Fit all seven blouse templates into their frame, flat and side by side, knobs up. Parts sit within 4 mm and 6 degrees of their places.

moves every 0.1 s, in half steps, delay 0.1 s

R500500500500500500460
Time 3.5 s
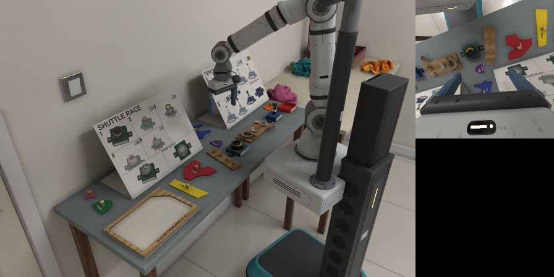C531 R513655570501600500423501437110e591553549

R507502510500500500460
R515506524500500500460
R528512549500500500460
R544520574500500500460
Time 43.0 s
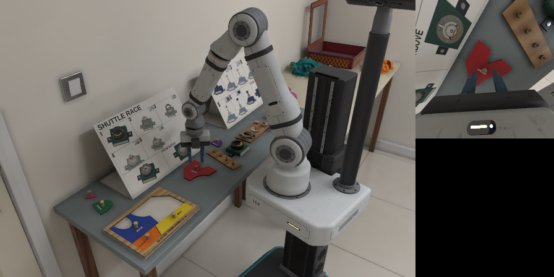C531 R484698539500600500600500507036e529561515

R499538498500500500492
R499530498
R500518500
hold
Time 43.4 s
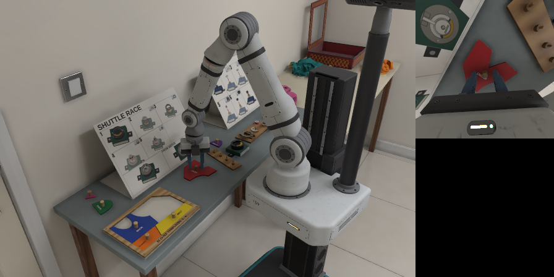C531 R484705539500600500600500507036e523564518

R500500500
hold
R500500500500500500476
R500500500
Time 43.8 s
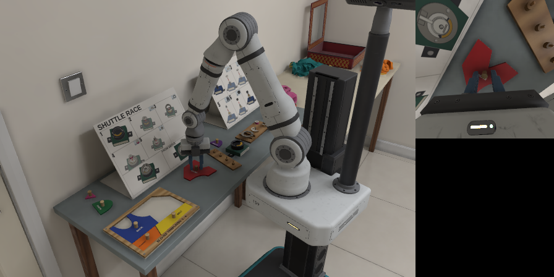C531 R484705539500600500600500507024e522565518

hold
hold
hold
R500500500500500500495
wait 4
R500480500500502500500
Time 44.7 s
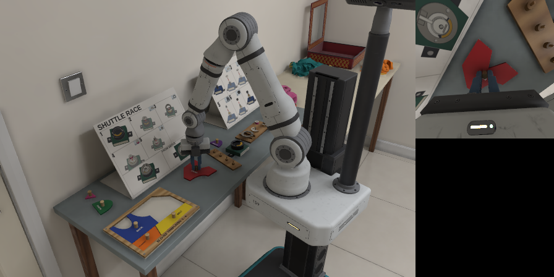C531 R484705539500600500600500507013e522565518

R497460497500508500500
R488442477500526500500
R475438454500544500500
R461450432500558500500
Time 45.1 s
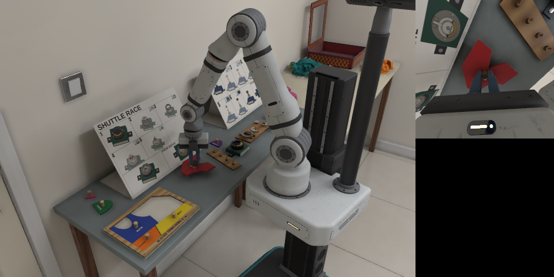C531 R482696536500600500600500493013e527561514

R454470417497566499500
R450486413497572499500
R450494413498578501500
R452498412498578501500
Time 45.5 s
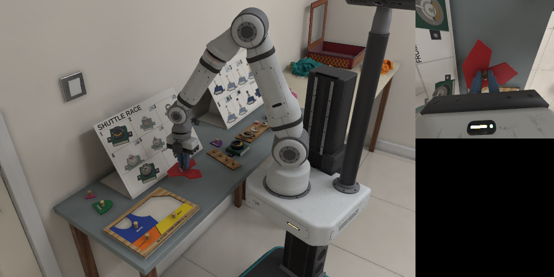C531 R473690518500600501584500446013e529559505

R452500412498578501500
R451504410498576501500
R451508410497572499500
R453516414497564499500
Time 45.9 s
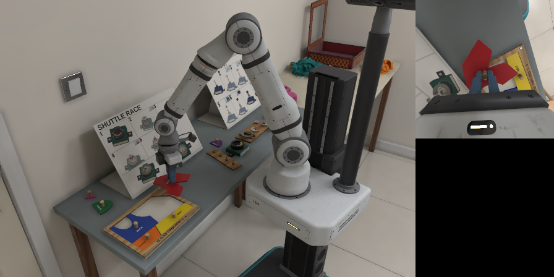C531 R462690499500600501541501409013e524561497

R458528425498554501500
R472538453498536501500
R490542483498520501500
R499534498
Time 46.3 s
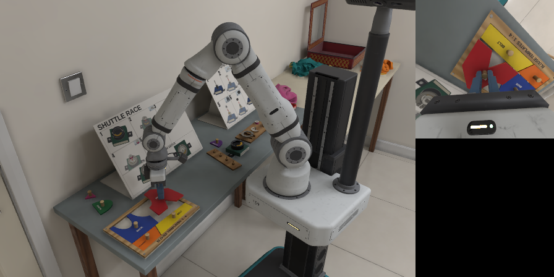C531 R455696486500600500508500400013e514566491

R501520502
R501508502
hold
hold
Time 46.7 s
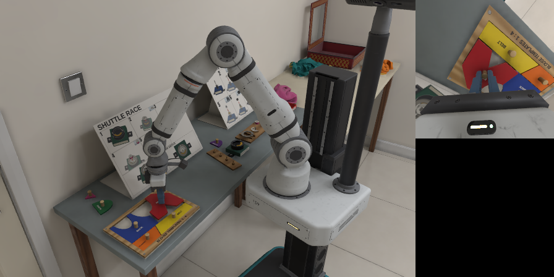C531 R455700487500600500507500400013e511568491

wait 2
R500504500502500499500
R502508499504500498500
R502510499
R500508500
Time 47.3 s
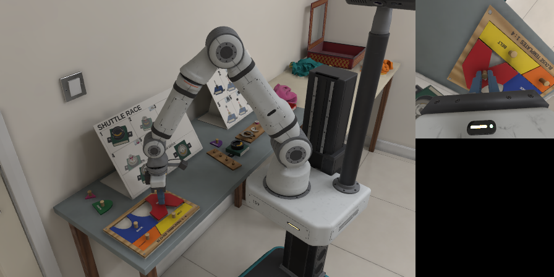C531 R455701486501600501507501400013e510569490

R501508502
R501508502
R501506502
R500504500
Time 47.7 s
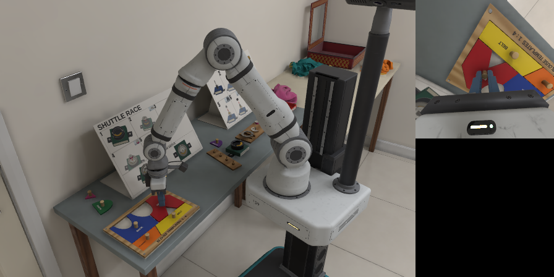C531 R455703487501600501507501400013e508570490

hold
hold
R500500500500500500515
hold
hold
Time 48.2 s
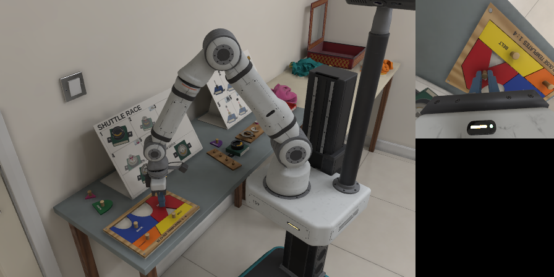C531 R455704487501600501507501400013e508570490

hold
hold
hold
R500482500
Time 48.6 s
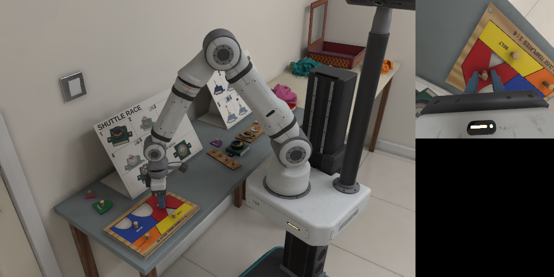C531 R455704487501600501507501400028e508570490

R498462501
R485442500500494500500
R462432499500486500508
R427450498498478501500
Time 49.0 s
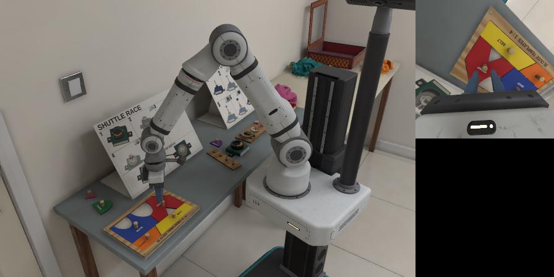C531 R453694487501600501510501400028e512567491

R396476498498474501500
R381496498500470500500
R380502497500466500500
R383504498500466500500
